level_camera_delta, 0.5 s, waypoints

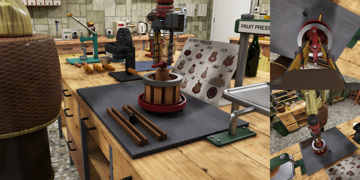R 112 184 955, 0 100 0, 77 0 -64, 40. Base. Camera 1234, 0 31 95, 100 0 0

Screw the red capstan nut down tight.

R537487479500500500460 B500499500
